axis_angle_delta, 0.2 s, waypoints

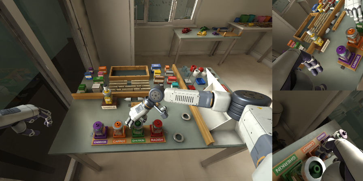R 425 -22 125, 1 1 -100, -35 94 0, 68, tips 15 5 124, 24 88 125, 7 88 126, -10 40 66, -21 39 59. L 330 349 303, 0 0 -100, -87 50 0, 26, tips 15 -26 124, 23 -67 125, 6 -67 125, -10 -40 66, -21 -39 60. Base. Camera 130 -4 699, 70 -3 -72, -4 -100 0

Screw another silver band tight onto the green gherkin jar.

right position: -0.1 0.0 0.0; rotation: 0.00 0.01 1.00 27.1; gripper: 6.8; thumb: 0.0 0.0 0.0; index: 0.0 0.0 0.0; middle: 0.0 0.1 0.0; ring: 0.0 0.0 0.0; little: 0.0 0.0 -0.1
left position: 0.0 0.0 0.0; gripper: 2.6; thumb: 0.1 0.0 -0.1; index: 0.0 0.0 0.0; middle: 0.0 0.0 0.0; ring: 0.0 0.0 0.0; little: 0.0 0.0 0.0
base: 0.0 0.0 0.0
